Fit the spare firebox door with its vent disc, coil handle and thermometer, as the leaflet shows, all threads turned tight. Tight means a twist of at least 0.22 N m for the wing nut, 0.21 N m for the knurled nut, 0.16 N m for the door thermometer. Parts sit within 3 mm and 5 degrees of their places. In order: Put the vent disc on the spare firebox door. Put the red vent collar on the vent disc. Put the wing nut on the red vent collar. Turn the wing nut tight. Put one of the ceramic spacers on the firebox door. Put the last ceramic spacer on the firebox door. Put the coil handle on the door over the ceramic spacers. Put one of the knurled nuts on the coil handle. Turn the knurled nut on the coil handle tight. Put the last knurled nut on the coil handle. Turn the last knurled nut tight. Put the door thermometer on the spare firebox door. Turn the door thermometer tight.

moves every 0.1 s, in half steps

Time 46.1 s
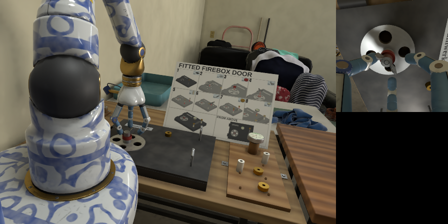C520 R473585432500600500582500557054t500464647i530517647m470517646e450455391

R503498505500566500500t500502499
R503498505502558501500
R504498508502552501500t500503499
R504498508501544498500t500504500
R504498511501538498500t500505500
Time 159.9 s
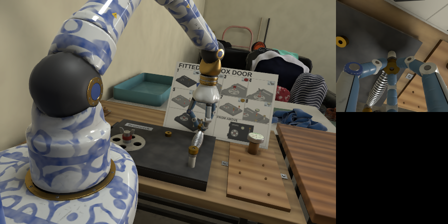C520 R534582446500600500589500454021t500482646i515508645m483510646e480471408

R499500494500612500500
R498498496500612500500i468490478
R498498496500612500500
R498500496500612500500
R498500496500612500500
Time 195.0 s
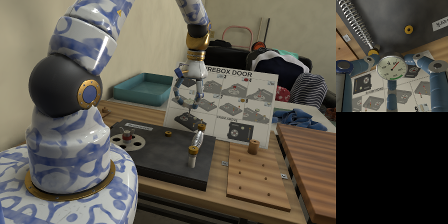C520 R519565452501600500464500593049t500468646i528516646m471517646e482460392

R433546513
R455544508
R475532506
R488518503
hold
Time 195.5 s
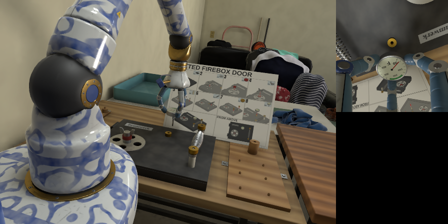C520 R508575454500600500464500593049t500468646i528516646m471517646e480462396

hold
hold
R488508483
R479516468
R482516475
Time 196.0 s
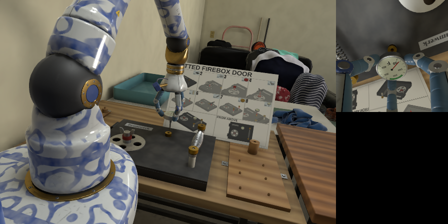C520 R505577450500600500464500593049t500468646i527516646m471517646e479461395

R493512492
R500510500
R500508500
R498506499
R500506500
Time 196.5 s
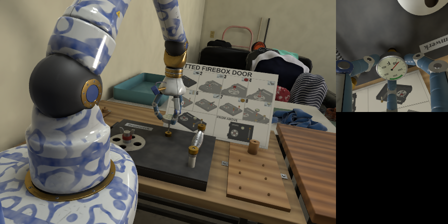C520 R505580450500600500464500593049t500468646i527516646m471517646e479461395

R500506500
R501504498
R500502500
hold
R500500500
hold
R500502500
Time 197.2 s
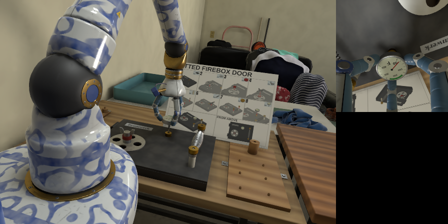C520 R505581450500600500464500593049t500468646i527516646m471517646e480462396

R500514500
R500526500
R498530499
R498528499
R498522499
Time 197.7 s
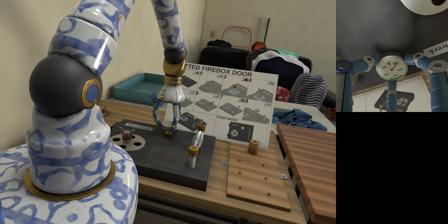C520 R505587450500600500464500593049t500468646i527516646m471517646e481464399

R500512500
R500504500
hold
hold
R500500500500524500500
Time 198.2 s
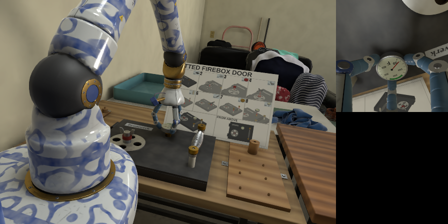C520 R505588450500600500464500593049t500468646i527516646m471517646e481465400

R500500500502550501500
R500502500502578501500
R500502500500600500500
R502500501499610502500i481490492m519486491
R502500501502612501500
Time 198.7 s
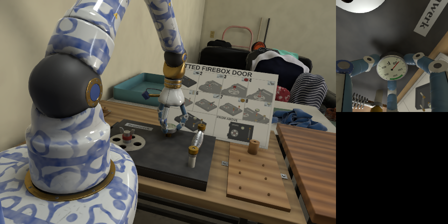C520 R505588450500600500546501589049t500468646i528516646m472516646e476466403

R500502500502614501500
R501500498500612500500
R501500498500610500500
R501502498500612500500
R501500498500612500500e461512520
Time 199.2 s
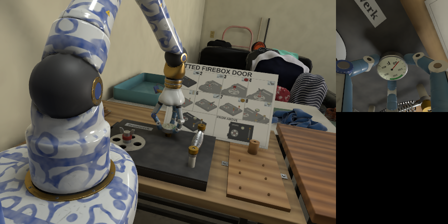C520 R505588450499600500600501506049t500468646i528515646m472516646e468467407

R501500498500612500500
R500502497501612498500
R500500497501612498500
R500500497500612500500
R500502497500612500500
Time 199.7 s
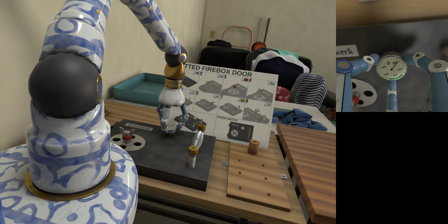C520 R505589450500600500557500418049t500467646i528515646m472516646e459471411

R500502497500612500500
R498500499500612500500
R498502499499612502500
R498502499500608500500
R498500499498590499500i480492493m518487493
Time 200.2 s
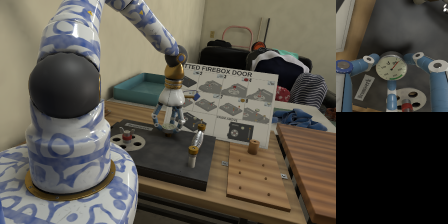C520 R505589450500600501461501408049t500467646i528515646m472516646e450476415

R498500499500566500500
R498502499500534500500
hold
hold
R498500499t500512496i486493495m515490495
R498500499499496502500t500504499i495498499m505497499
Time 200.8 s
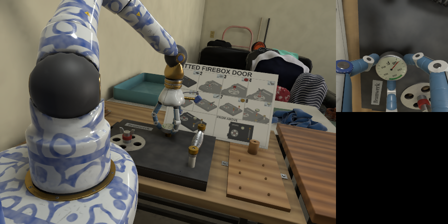C520 R505589450500600501442501419049t500467646i527515646m471515646e448478417

Rt500499500i501500500m499500500
R500500500500492500500t500499500i501501500m499501500
R500500500500476500500t500499500i501501500m499501500
R500500500500454500500t500498500i501501500m498501500
R500498500500422500500t500496500i505503500m497503500e515486491
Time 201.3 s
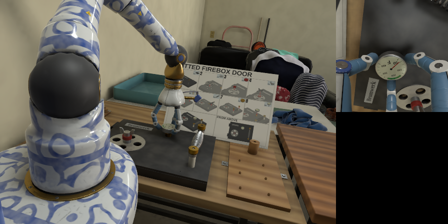C520 R505589450500600500458500409054t500464646i529517646m469516646e450477416

R500496500500398500500t500496500i506503500m497503500
R500498500501386498500i504502500
R502498501501384498500t500499500
R500498500498384499500m499501500
R500500500500384500500
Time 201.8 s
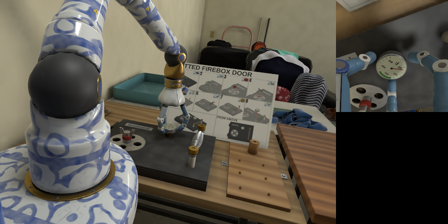C520 R505588450500600500554500416063t500460646i534519646m466519646e457472412

R500500500500384500500
R501500498500384500500
R500498500500384500500
R500498500500384500500
R500498500500384500500
